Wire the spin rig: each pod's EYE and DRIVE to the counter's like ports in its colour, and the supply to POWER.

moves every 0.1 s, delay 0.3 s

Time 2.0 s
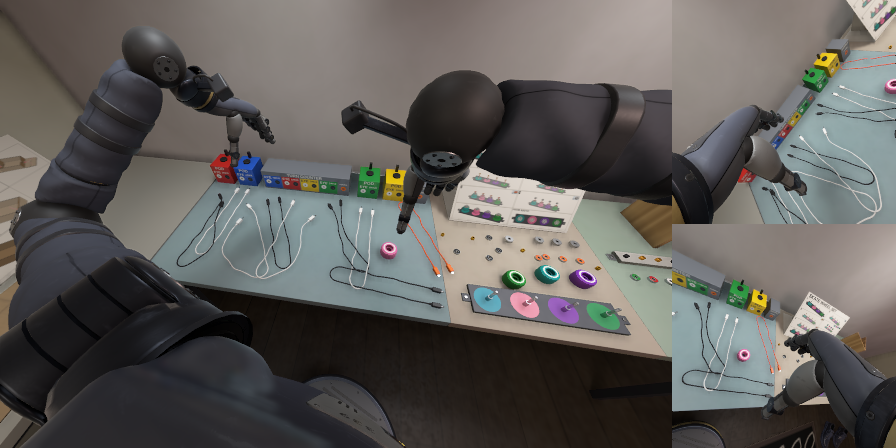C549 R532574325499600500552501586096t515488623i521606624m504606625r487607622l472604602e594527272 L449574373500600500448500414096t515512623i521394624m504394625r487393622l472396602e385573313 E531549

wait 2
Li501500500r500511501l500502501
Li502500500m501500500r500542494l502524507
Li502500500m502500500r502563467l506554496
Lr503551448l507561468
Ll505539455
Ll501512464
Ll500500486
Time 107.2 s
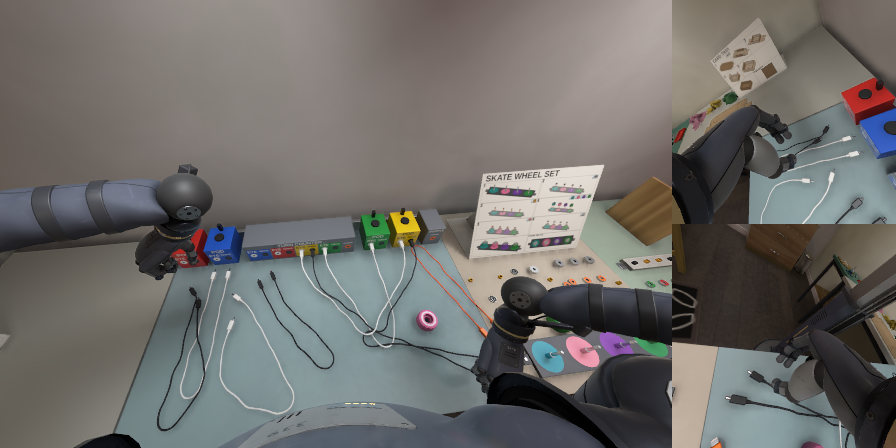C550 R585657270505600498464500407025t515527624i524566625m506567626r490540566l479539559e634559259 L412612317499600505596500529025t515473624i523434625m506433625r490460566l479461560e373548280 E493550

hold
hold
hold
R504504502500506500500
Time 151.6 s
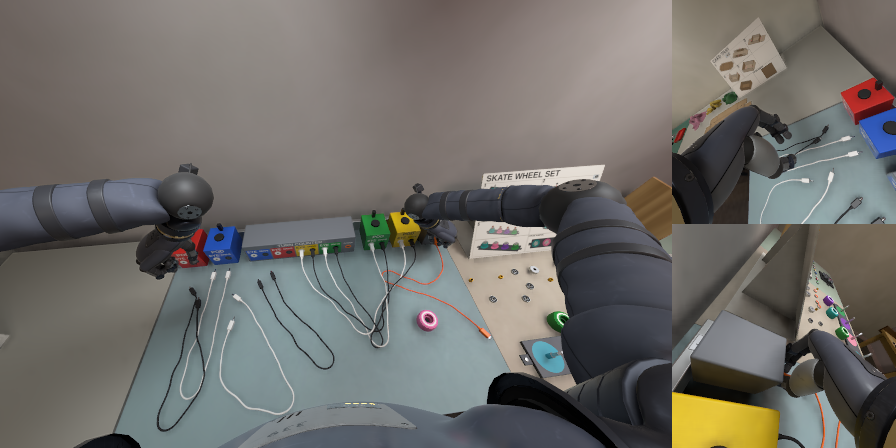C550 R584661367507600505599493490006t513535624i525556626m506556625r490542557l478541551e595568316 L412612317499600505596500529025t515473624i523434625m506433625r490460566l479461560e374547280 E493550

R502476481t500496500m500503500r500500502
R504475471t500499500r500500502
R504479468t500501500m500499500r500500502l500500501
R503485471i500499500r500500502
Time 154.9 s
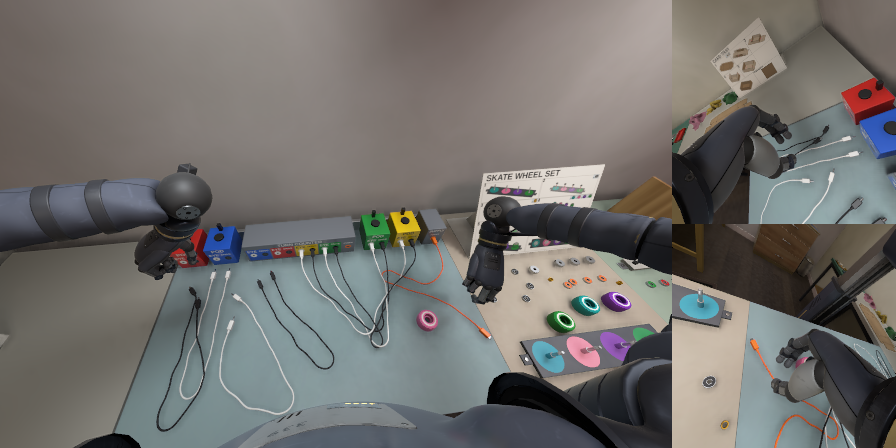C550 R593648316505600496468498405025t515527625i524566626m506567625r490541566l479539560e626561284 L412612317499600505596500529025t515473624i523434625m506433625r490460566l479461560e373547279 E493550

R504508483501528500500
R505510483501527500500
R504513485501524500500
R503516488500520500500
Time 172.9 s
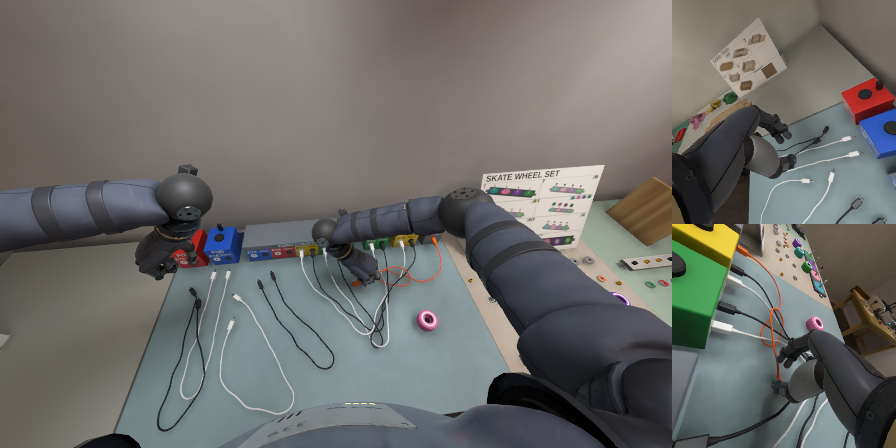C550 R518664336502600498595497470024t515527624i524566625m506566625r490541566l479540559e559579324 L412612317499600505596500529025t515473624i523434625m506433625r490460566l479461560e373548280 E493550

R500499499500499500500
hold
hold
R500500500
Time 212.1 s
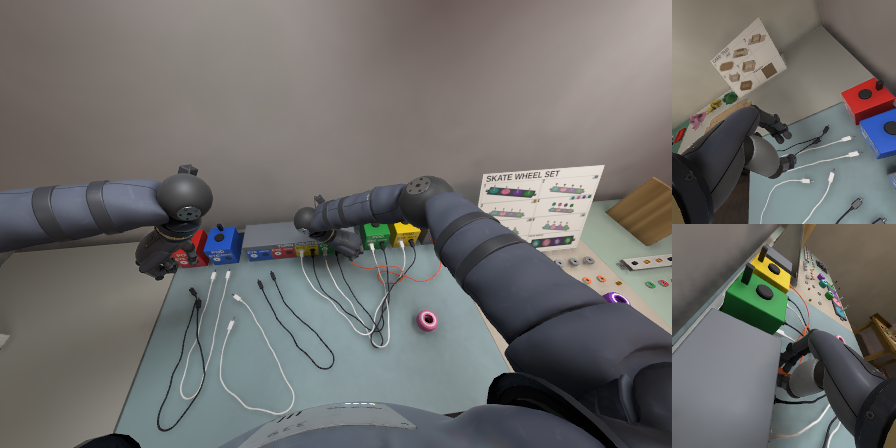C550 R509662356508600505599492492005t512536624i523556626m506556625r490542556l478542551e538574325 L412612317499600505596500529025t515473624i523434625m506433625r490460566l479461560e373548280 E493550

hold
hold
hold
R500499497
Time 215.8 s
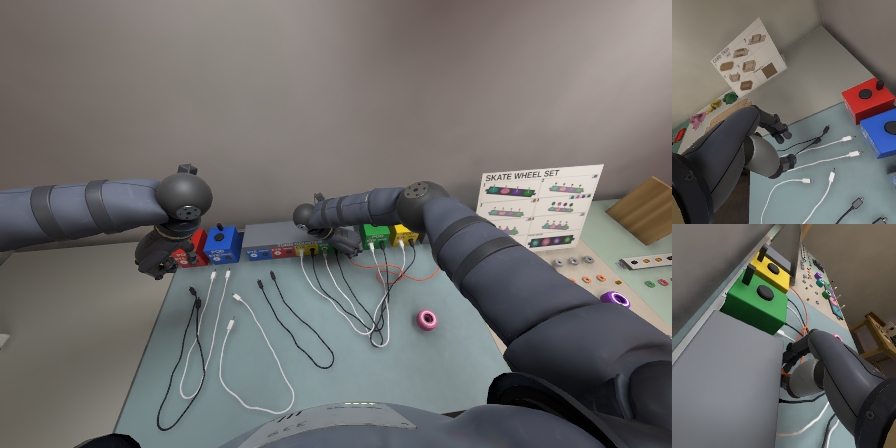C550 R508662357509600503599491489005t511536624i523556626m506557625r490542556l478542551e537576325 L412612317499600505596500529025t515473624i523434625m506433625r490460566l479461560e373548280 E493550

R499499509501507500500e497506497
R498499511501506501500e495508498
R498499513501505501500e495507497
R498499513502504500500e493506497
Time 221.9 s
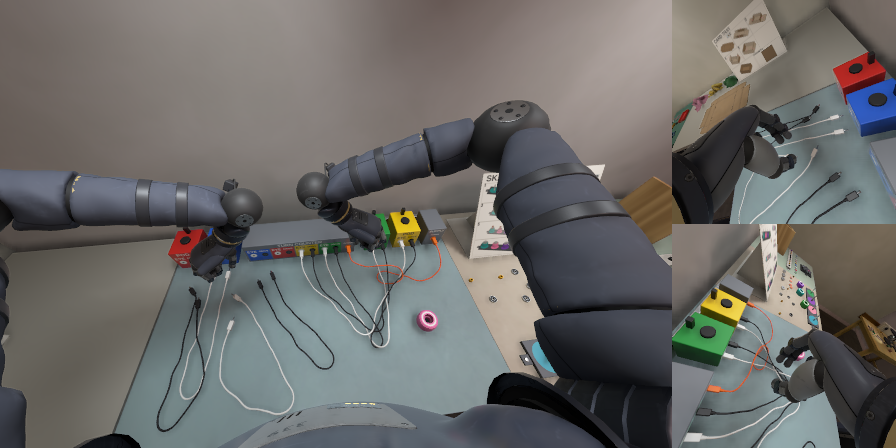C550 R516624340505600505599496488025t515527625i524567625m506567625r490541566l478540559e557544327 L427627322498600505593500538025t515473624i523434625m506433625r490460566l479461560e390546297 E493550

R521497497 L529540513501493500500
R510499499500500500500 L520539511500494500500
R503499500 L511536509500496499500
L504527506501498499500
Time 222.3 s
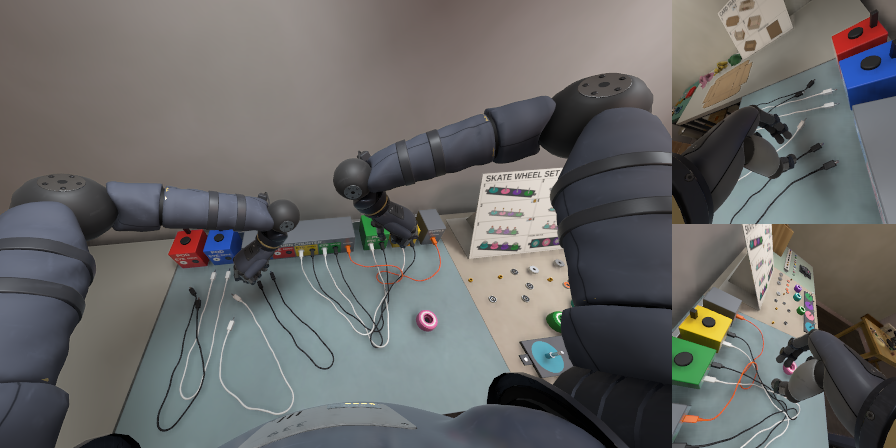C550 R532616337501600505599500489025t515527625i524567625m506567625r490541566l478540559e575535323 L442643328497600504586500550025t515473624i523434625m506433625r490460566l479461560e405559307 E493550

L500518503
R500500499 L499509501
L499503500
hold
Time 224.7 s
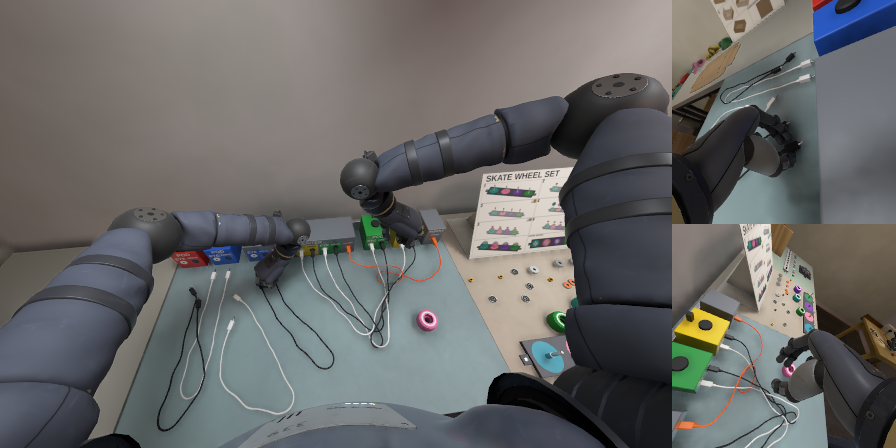C550 R535615337501600505599500489025t515527625i524567625m506567625r490541566l478540559e578535322 L446670338497600504583500555019t515470624i524437626m506436625r490460566l479461560e420577309 E493550

L501501500t500495500i500506500m500505500
L501501500t500500499i500501499m500505500
Lt500498499i500502499m500501500
Lt501491497i499506498m500502499r500500499l500500499
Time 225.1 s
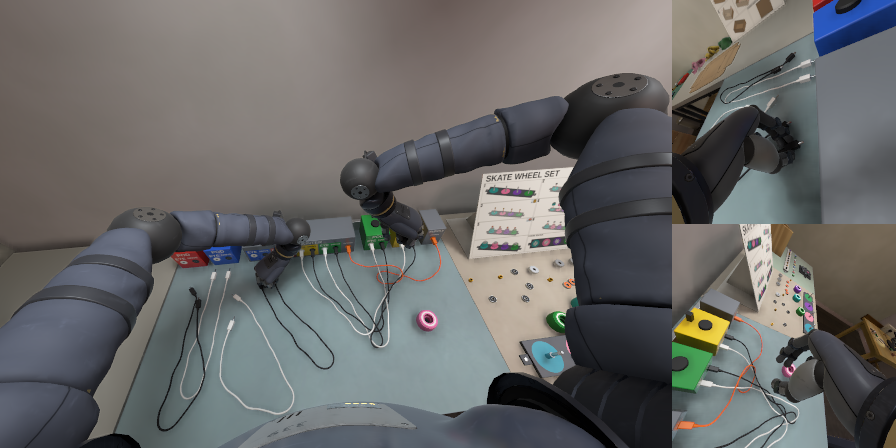C550 R535615337501600505599500489025t515527625i524567625m506567625r490541566l478540559e578535322 L446669338497600505583500555010t515466625i524442626m506441625r490460566l479461560e420577309 E493550

Lt501483495i498509498m500503498r500500497l500500497
Lt502479493i498510497m500506497l501500497
Lt502481493i498511496m499507496r500500497
Lr500500497l501499498
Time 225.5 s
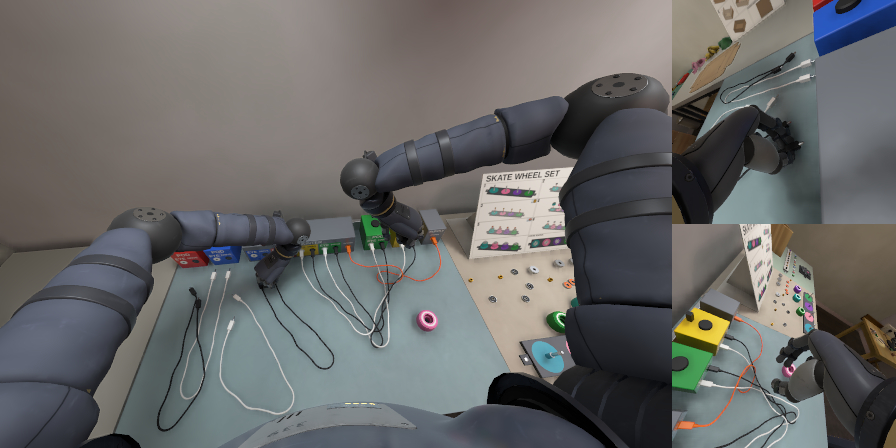C550 R535615337501600505599500489025t515527625i524567625m506567625r490541566l478540559e578535322 L446669338497600505583500555008t515466625i524443626m506443625r490460566l479461559e420577309 E493550

Ll501499498
Lm500507497r500500497l500500498
Lr500500497l500500498
hold
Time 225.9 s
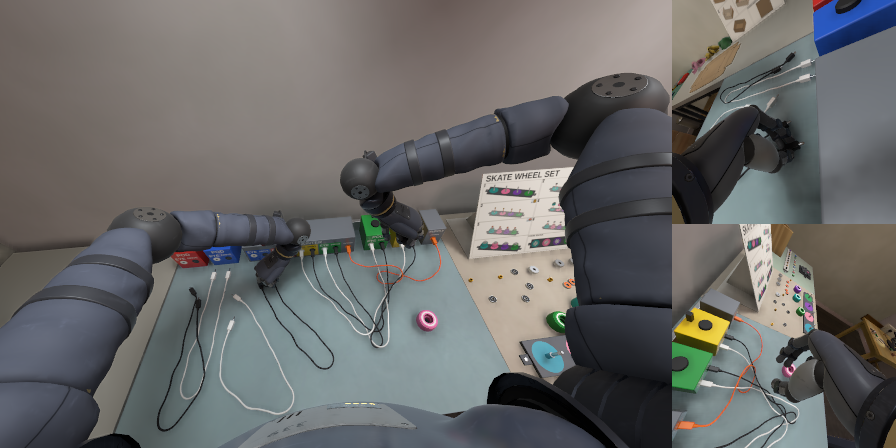C550 R535615337501600505599500489025t515527625i524567625m506567625r490541566l478540559e578535322 L446669338497600505583500555006t515464624i525444626m506443624r490460562l479460556e420577309 E493550

L500500500r500499497l500499498
L500496499
L501491498
L502484498r499499499l500499499
L501480497
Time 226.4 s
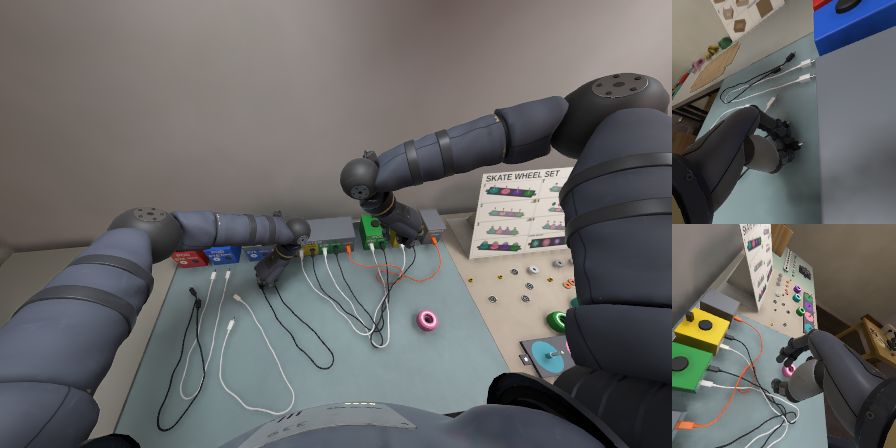C550 R535615337501600505599500489025t515527625i524567625m506567625r490541566l478540559e578535322 L446669338497600505583500555006t515464624i525444626m506443625r491460558l479460553e420577309 E493550

L501487498
L501496499r500499499
hold
hold
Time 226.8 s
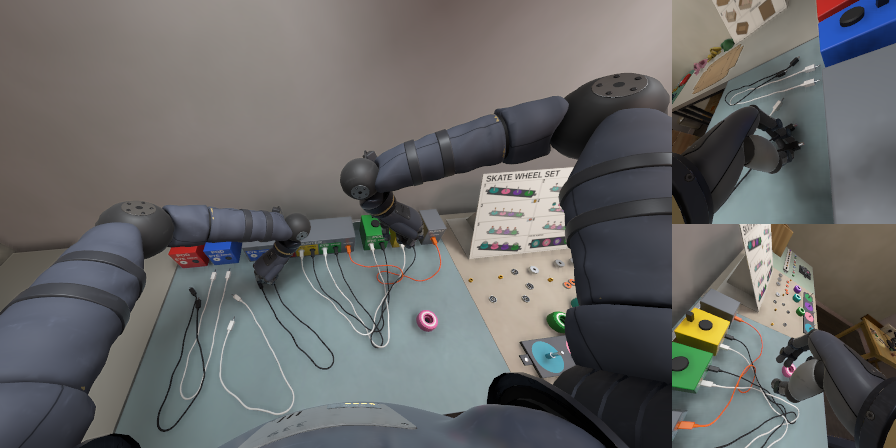C550 R535615337501600505599500489025t515527625i524567625m506567625r490541566l478540559e578535322 L447664337497600505583499555006t514464624i525444626m506443625r490458557l478459552e417573309 E493550

L501489499500501500500
L504479497501502500500
L514478489503505501500
L525483480504507501500
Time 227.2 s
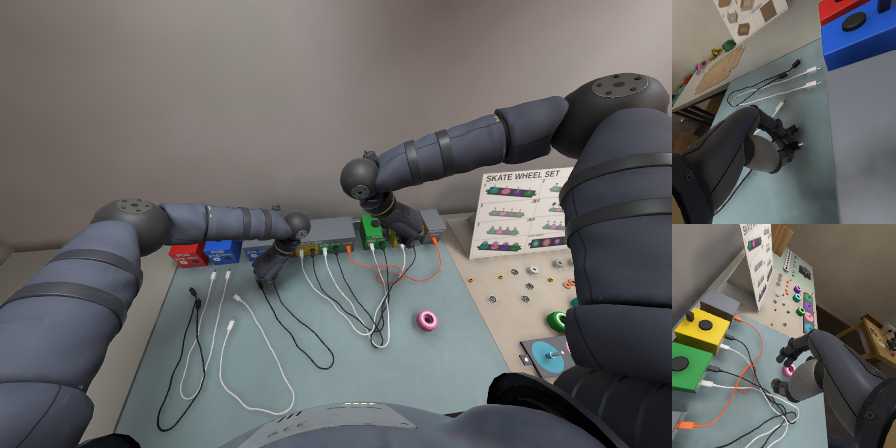C550 R535615337501600505599500489025t515527625i524567625m506567625r490541566l478540559e578535322 L447662336497600505583500555006t514464624i525444626m506443625r490458556l478458551e417572310 E493550

L529493478504508501500
L526502481504507501500
L518508486503504501500
L510509492501502500500
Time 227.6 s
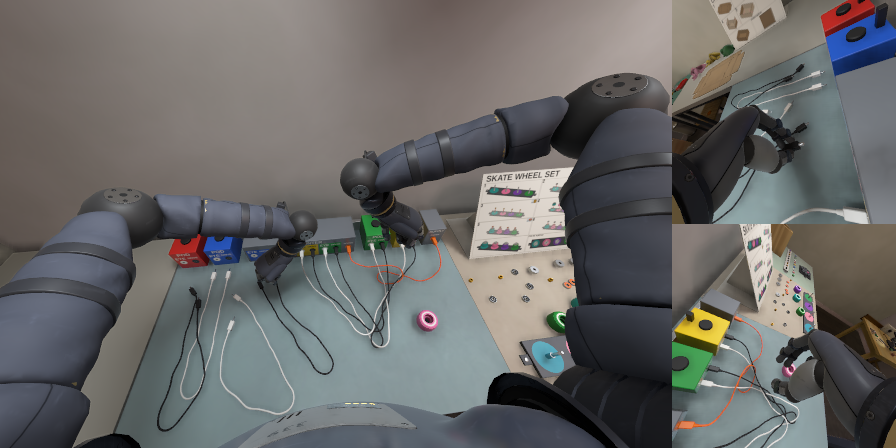C550 R535615337501600505599500489025t515527625i524567625m506567625r490541566l478540559e578535322 L453654332497600509587498549006t514464624i525444626m506443625r490458556l478458551e417567311 E493550

L504507496
hold
hold
hold
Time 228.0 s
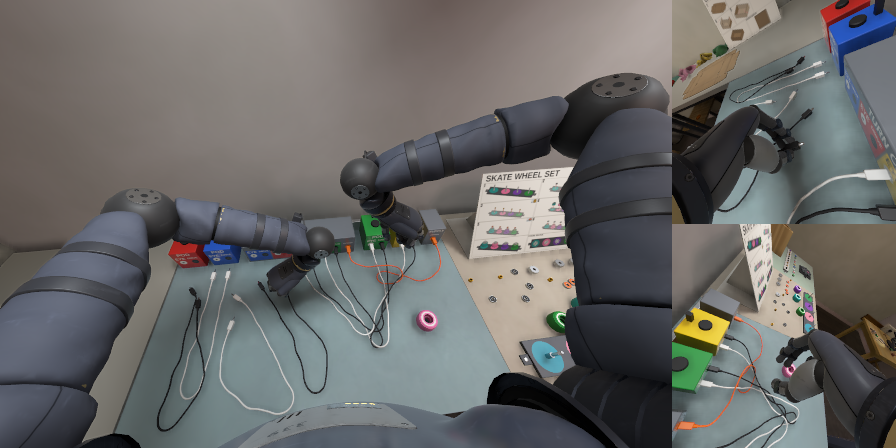C550 R535615337501600505599500489025t515527625i524567625m506567625r490541566l478540559e578535322 L461656326497599513590497543006t514464624i525444626m506443625r490458556l478458551e422569312 E493550

hold
L499502509499501500500
L498504520498501500500
L497506529496500499500
L497507534495500499500
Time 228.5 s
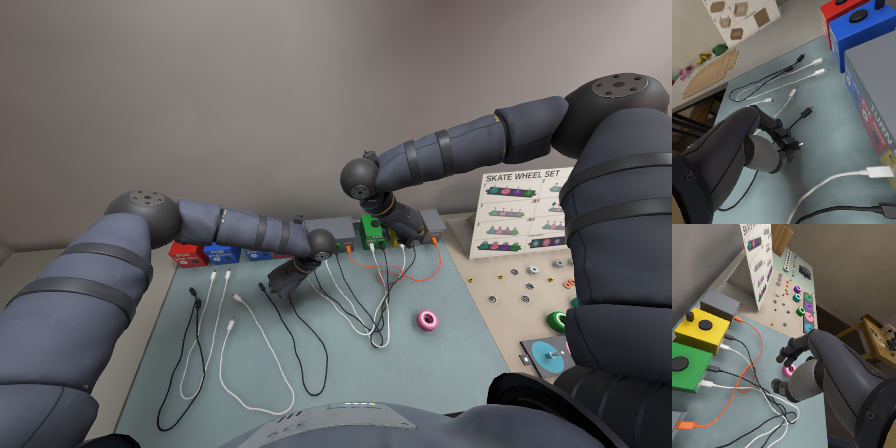C550 R535615337501600505599500489025t515527625i524567625m506567625r490541566l478540559e578535322 L462657326497599513591497542006t514464624i525444626m506443625r490458556l478458551e423570312 E493550

L497507534495500499500
L497506530496500500500
L498504523498500500500
L498501518
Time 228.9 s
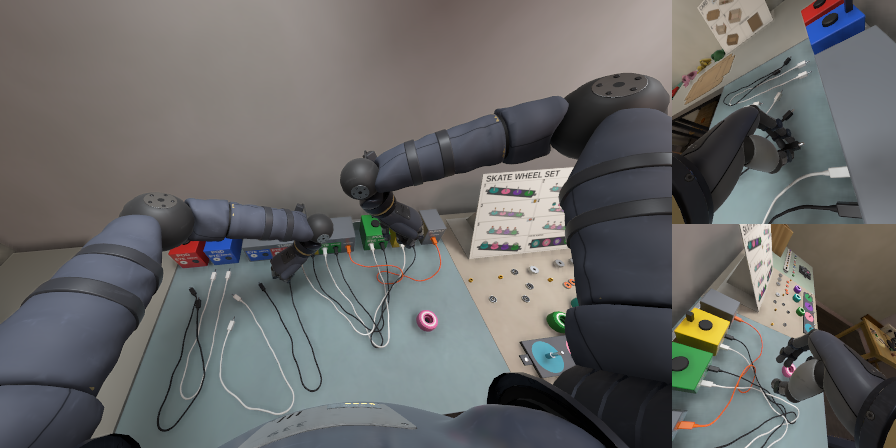C550 R535615337501600505599500489025t515527625i524567625m506567625r490541566l478540559e578535322 L461660339498600506591499542006t514464624i525444626m506443625r490458556l478458551e426571312 E493550

L498500512
L499500508
L500500505
L500500504
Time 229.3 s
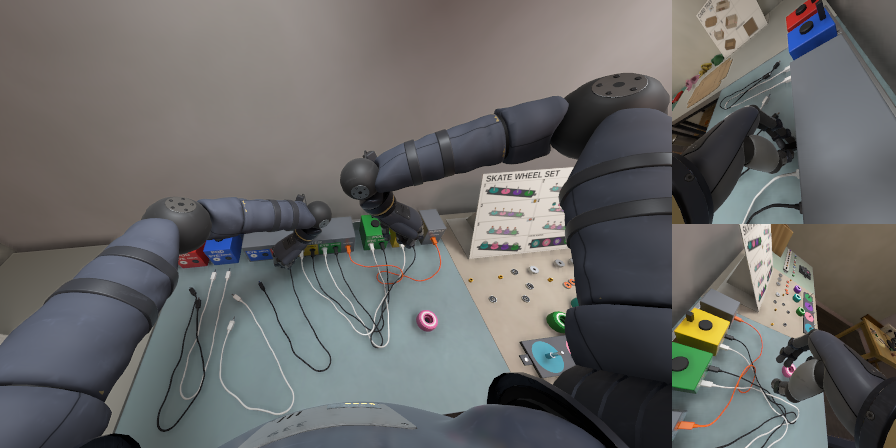C550 R535615337501600505599500489025t515527625i524567625m506567625r490541566l478540559e578535322 L459661348498600503591500542006t514464624i525444626m506443625r490458556l478458551e433574312 E493550

L500500503
L499500503500499500500
L499500505500497500500
L500500508501496500500
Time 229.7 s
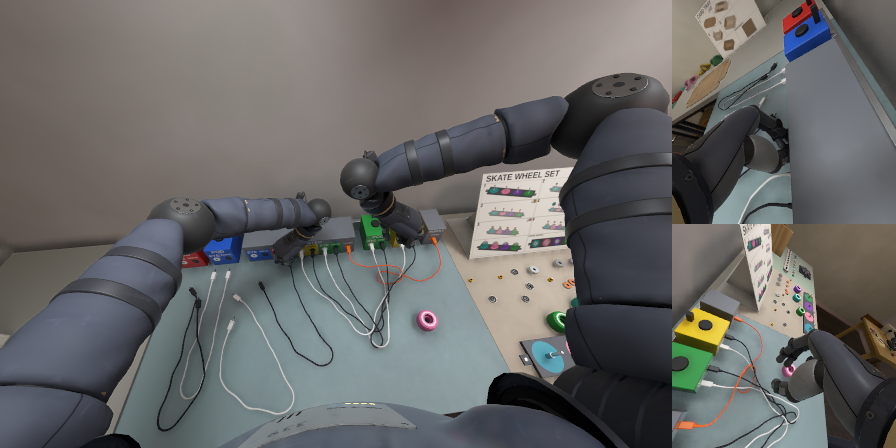C550 R535615337501600505599500489025t515527625i524567625m506567625r490541566l478540559e578535322 L459661350498600503591500542006t514464624i525444626m506443625r490458556l478458551e434574312 E493550

L500500510501496500500
L499499512501495500500
L499499513501495500500
L498500515501496500500
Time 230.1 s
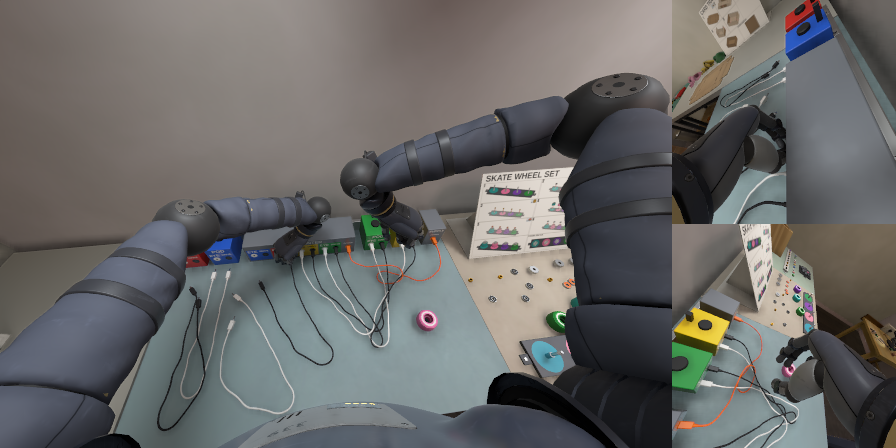C550 R535615337501600505599500489025t515527625i524567625m506567625r490541566l478540559e578535322 L460662352498600502589500546005t513463624i525444626m506442625r490458556l478458551e436575313 E493550

L499501516502495500500e510507499
L499501517502495501500e511509497
L497501517502499501500e508507499
L497501518502502500500e505503500
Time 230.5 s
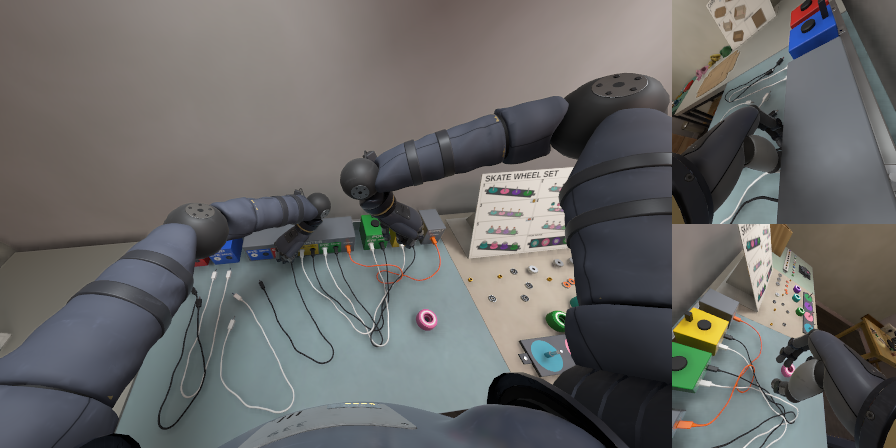C550 R535615337501600506599500489025t515527625i524567625m506567625r490541566l478540559e578535323 L460662354498600501585501552005t511461623i525442627m506440626r490458556l478458551e439577313 E493550

R501503506 L497500519501499500500e508503499
L498499519501495501500e513505498
L497499519e513504499
Le510502499
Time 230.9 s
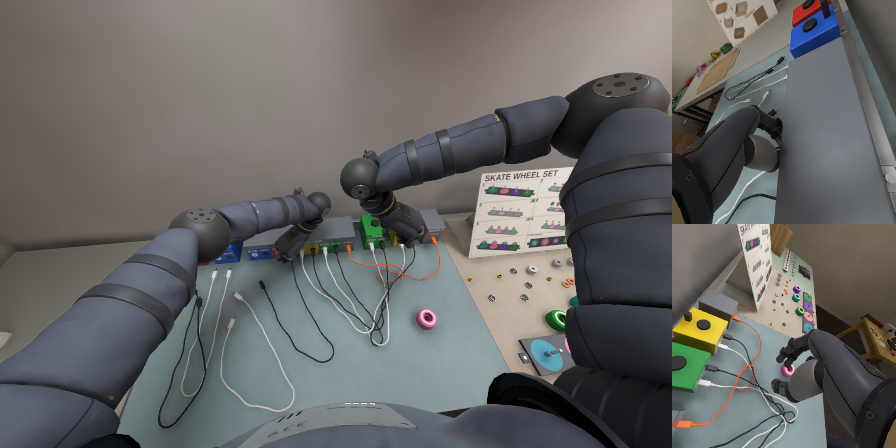C550 R535615337501600506599500489025t515527625i524567625m506567625r490541566l478540559e578535324 L460662355499600502585500553005t510458622i526440627m505437627r490458556l478458551e440580313 E493550

L497499519
L497500518500500500500
hold
hold
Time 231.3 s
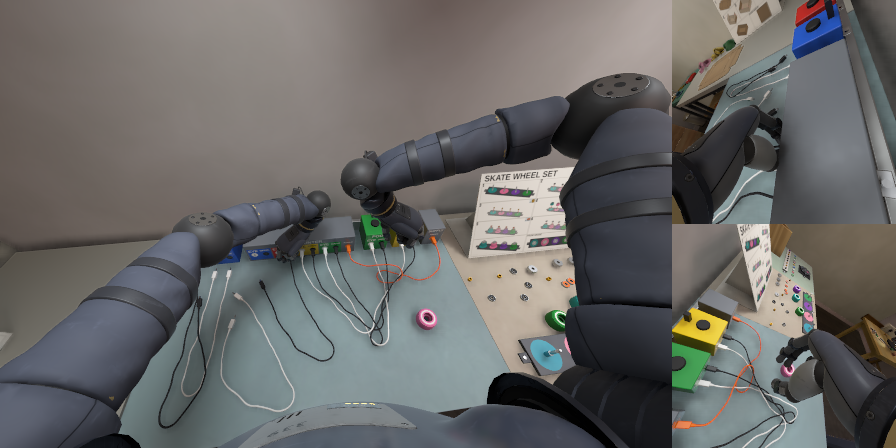C550 R535615337501600506599500489025t515527625i524567625m506567625r490541566l478540559e579535324 L460662356498600503583500556004t509456621i526440627m505435627r490458556l478458551e440582313 E493550

R499503507 L497500512500502501500
L497500506500506500500
L497500501499509500500
R500501503 L498500498499510500500
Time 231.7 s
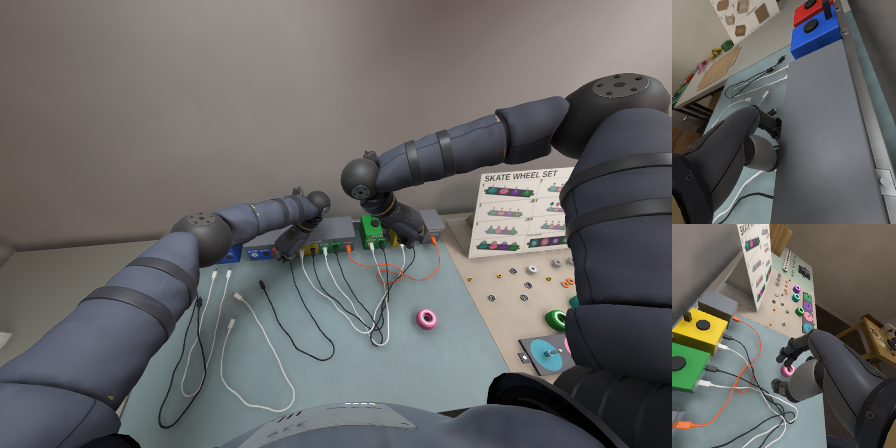C550 R535615337501600506599500489025t515527625i524567625m506567625r490541566l478540559e578535324 L460662356498600504584500555004t509456621i526440627m505435627r490458556l478458551e440582313 E493550

L499499497499507500500
L500499497
Lt504489497i496512496m500510496
Lt504487496
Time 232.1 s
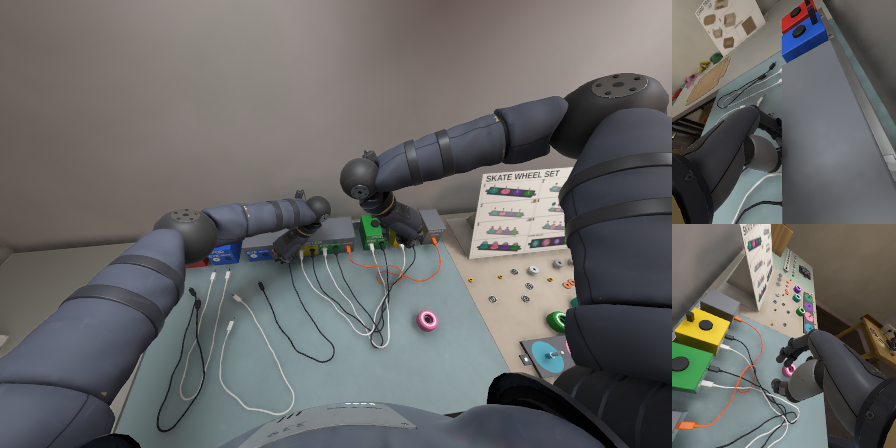C550 R535615337501600505599500489025t515527625i524567625m506567625r490541566l478540559e578535322 L459662352499600504590499543005t512460623i526441627m506439626r490458556l478458551e434580311 E493550

Lt504485495i496512495m499510495
Lr500499500
hold
L500500500t503491497i498507497m500505497r500501502l500501501
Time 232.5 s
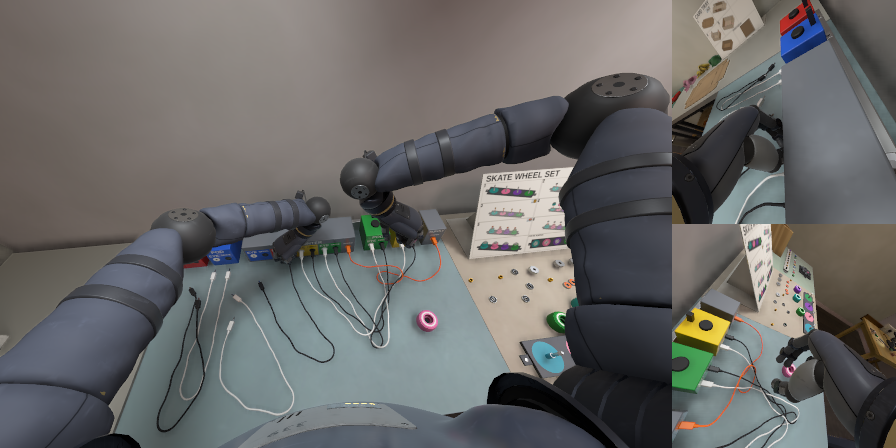C550 R535615337501600505599500489025t515527625i524567625m506567625r490541566l478540559e578535321 L459661352499600503591500542005t513461623i525442627m507441626r490458556l478458551e433579311 E493550

L499500501t503503500i499498499m500498499r500501504l501503503
L499500501t503511501i500492500m500493500r500503507l501502507
L499498501t503512501i499491499m500493500r500502507
L500491497t502511501m500493500r500501505l500500504
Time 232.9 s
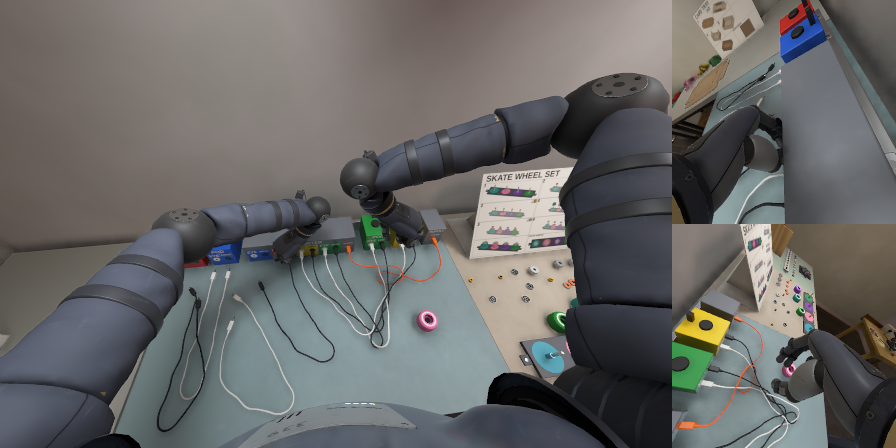C550 R535615337501600505599500489025t515527625i524567625m506567625r490541566l478540559e578535321 L459661352499600503591500542005t513461623i525442626m506441626r490457557l478459551e433579311 E493550

L501482491t501507500m500498500l500500502
L502476481t500502500i500499500r500500502
L503474472t499499500
L503478469t499498500
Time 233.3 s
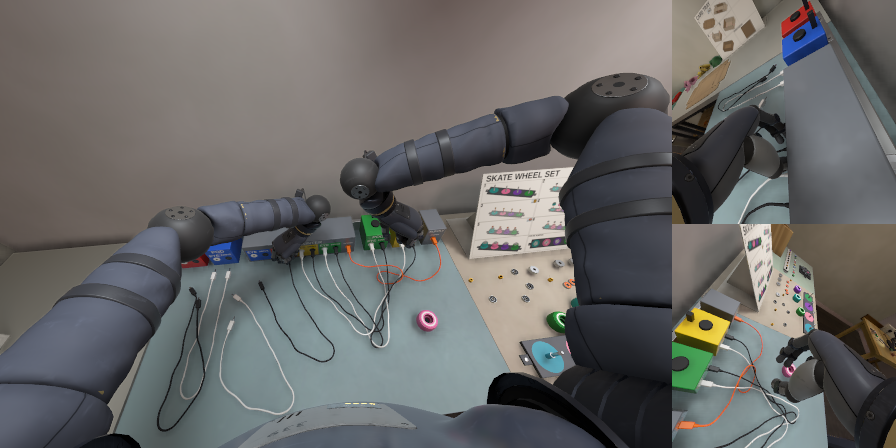C550 R535615337501600505599500489025t515527625i524567625m506567625r490541566l478540559e578535321 L459659351499600503591500542026t516474625i524433625m506433625r490460565l479461558e432578311 E493550

L503484471i500501500e488485501
L502491478t500499500e492486501
L502495486
L501497493
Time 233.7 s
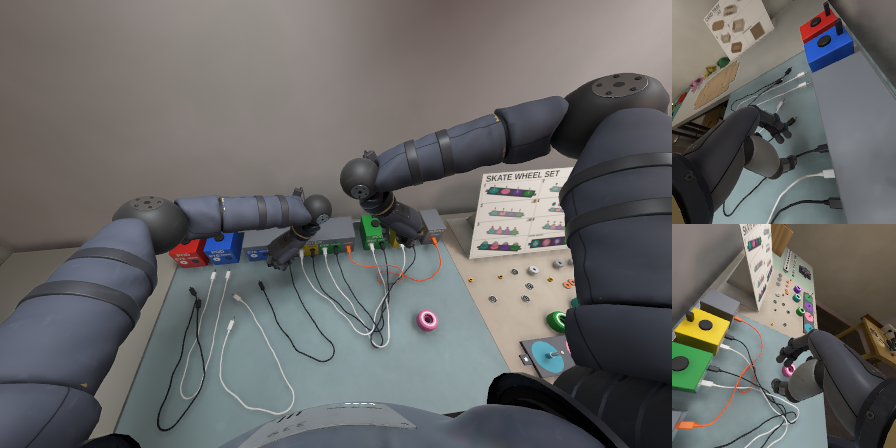C550 R535615337501600505599500489025t515527625i524567625m506567625r490541566l478540559e578535322 L460649340499600504591499542027t515474624i524433625m506433625r490460566l479461559e423573311 E493550

L500499497
hold
hold
hold
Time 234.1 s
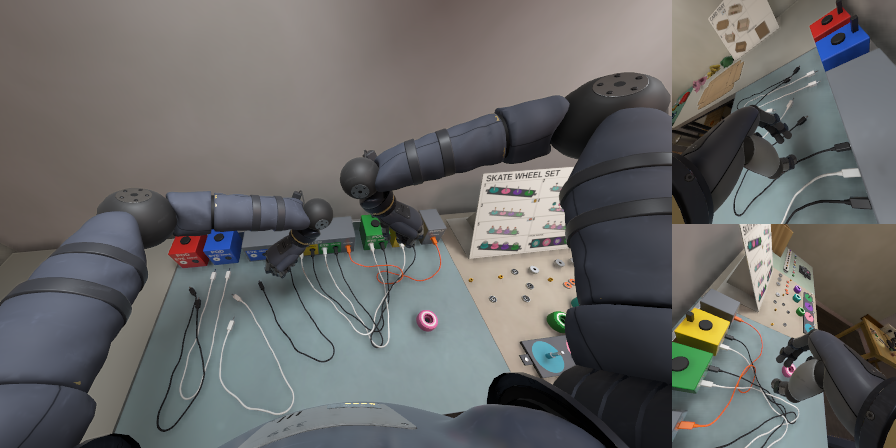C550 R535615337501600505599500489025t515527625i524567625m506567625r490541566l478540559e578535322 L461646334499600503591500542025t515474624i524434625m506433625r490460566l479461559e421569311 E493550

L491500494500497500500
L480501487500493500500e482494496
L470502482500488500500e476481495
L464502479501483501500e473480493
L464502478501481501500
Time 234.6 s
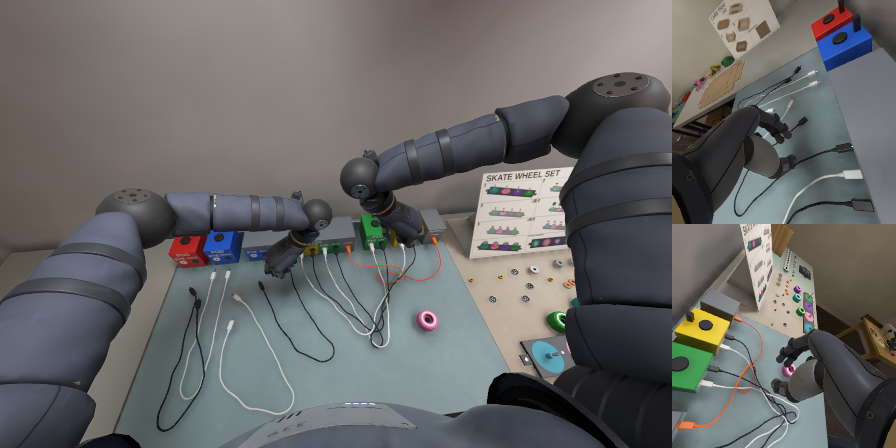C550 R535615337501600505599500489025t515527625i524567625m506567625r490541566l478540559e578535322 L459646333499600503590500544025t515474624i524434625m506433625r490460566l479461559e419569311 E493550

L465504479500480500500
L465508480500480500500
L466513482500481500500
L472520486500484500500
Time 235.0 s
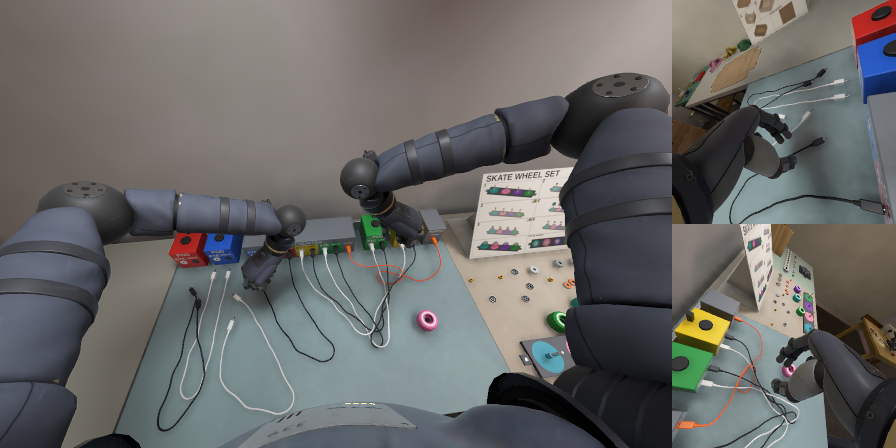C550 R535615337501600505599500489025t515527625i524567625m506567625r490541566l478540559e578535322 L445648325497600504578500563025t515473624i524434625m506433625r490460566l479461559e407563307 E493550

L479524492500488500500
L488521497e494514493
L495516500e499511497
L499509501500500500500e502507500
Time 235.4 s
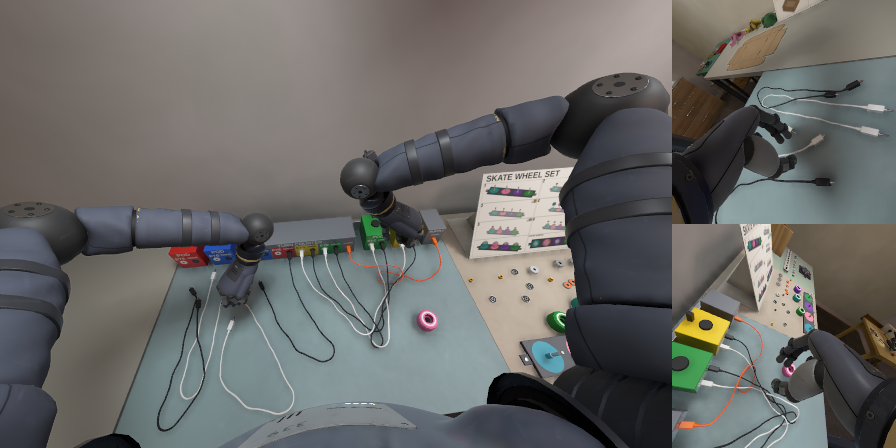C550 R535615337501600505599500489025t515527625i524567625m506567625r490541566l478540559e578535322 L432652317496600504559499581025t515473624i524434625m506433625r490460566l479461559e394566299 E493550

L500503501
L500501500
hold
hold
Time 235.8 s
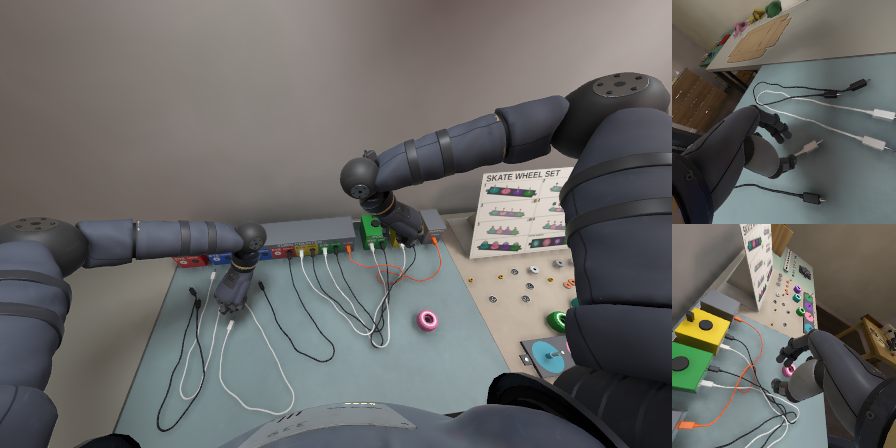C550 R535615337501600505599500489025t515527625i524567625m506567625r490541566l478540559e578535322 L427661316496600503552500585025t515473624i524434625m506433625r490460566l479461559e392570297 E493550

hold
L494504505501499502500
L488508509501497503500
L489511508501497502500
L494512505501499502500
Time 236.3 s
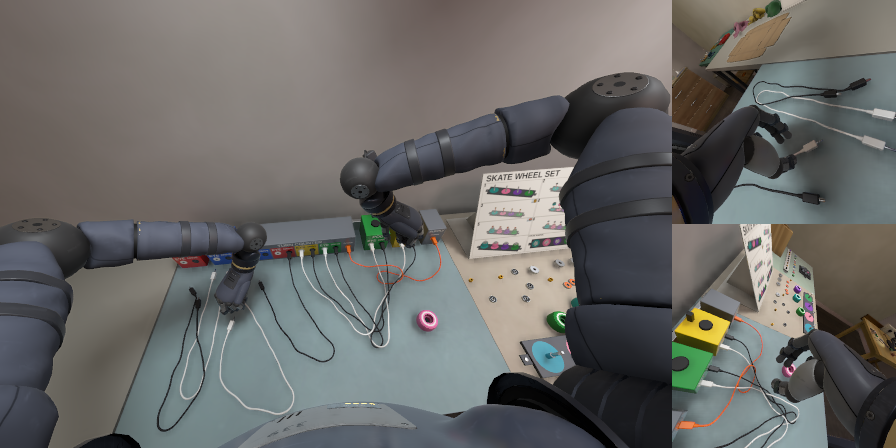C550 R535615337501600505599500489025t515527625i524567625m506567625r490541566l478540559e578535322 L427661316496600503552499585025t515473624i524434625m506433625r490460566l479461559e392571297 E493550

L497513502501500501500
L499512500
L501508500
L501505500
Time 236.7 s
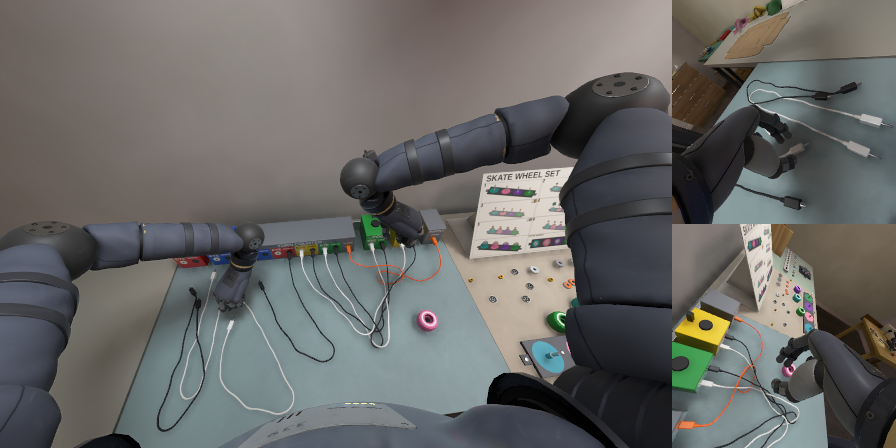C550 R535615337501600505599500489025t515527625i524567625m506567625r490541566l478540559e578535322 L423665320492600504549500587025t515473624i524434625m506433625r490460566l479461559e394573298 E493550

L500503500
hold
hold
Lt500496500i500503500m500503500
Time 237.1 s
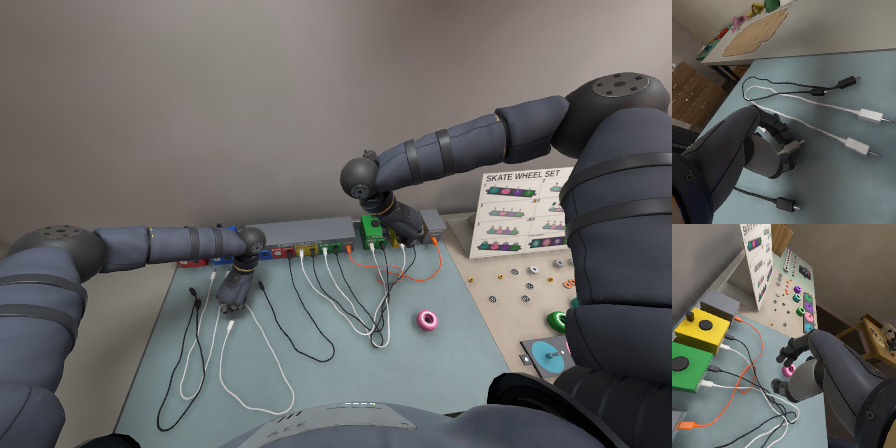C550 R535615337501600505599500489025t515527625i524567625m506567625r490541566l478540559e578535322 L423669320492600505549500587025t515473624i524434625m506433625r490460566l479461559e395575298 E493550

Lt500495500i500504500m500504500
R500500500 L500501500t500495500i500504500
Lt500495500i500504500m500503501
Lt500495500i500504500m500503501
Lt500495500i500504500m500503501
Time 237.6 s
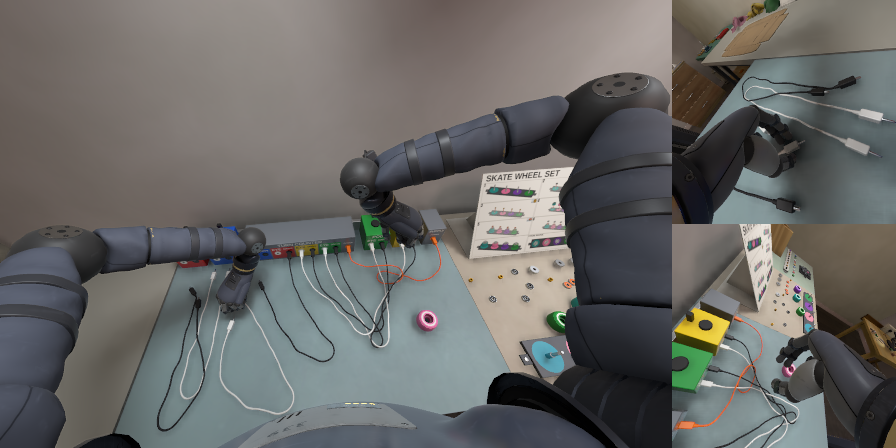C550 R535615337501600505599500489025t515527625i524567625m506567625r490541566l478540559e578535322 L423669320492600505549500587020t515471624i524436625m506436624r490460566l479461559e395575298 E493550

Lt500495500i500504500m500504500
L500501501t499500500i500505500m500504500
Lt500498499i499501500m501500500
Lt501491497i499503499m500502499r500500499l500500499
